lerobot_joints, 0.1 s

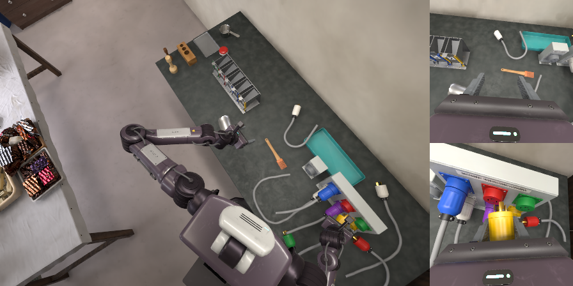R joints -46 35 6 134 -2 -59 32, 363 -329 199, 55 -22 -80, -9 -98 20, 49. L joints 57 89 -85 134 -24 -28 92, 444 244 279, 63 -23 -75, -34 -94 0, 74. Torso joints 899. Base. Camera 124 14 1393, 16 29 -94, 61 -78 -13
{"right_j1.pos": -46.0, "right_j2.pos": 35.1, "right_j3.pos": 6.2, "right_j4.pos": 134.5, "right_j5.pos": -2.1, "right_j6.pos": -59.2, "right_j7.pos": 32.4, "right_grip.pos": 44, "left_j1.pos": 57.3, "left_j2.pos": 88.9, "left_j3.pos": -85.4, "left_j4.pos": 133.5, "left_j5.pos": -24.4, "left_j6.pos": -28.3, "left_j7.pos": 91.9, "left_grip.pos": 67, "t1.pos": 899.3, "forward.pos": 0.0, "left.pos": 0.0, "turn_left.pos": 0.0}

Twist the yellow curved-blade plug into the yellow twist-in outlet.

{"right_j1.pos": -47.4, "right_j2.pos": 45.0, "right_j3.pos": -4.2, "right_j4.pos": 131.4, "right_j5.pos": 21.3, "right_j6.pos": -62.0, "right_j7.pos": 28.6, "right_grip.pos": 35, "left_j1.pos": 57.3, "left_j2.pos": 88.9, "left_j3.pos": -85.4, "left_j4.pos": 133.5, "left_j5.pos": -24.4, "left_j6.pos": -28.2, "left_j7.pos": 92.0, "left_grip.pos": 67, "t1.pos": 899.3, "forward.pos": 0.1, "left.pos": 0.1, "turn_left.pos": 0.0}
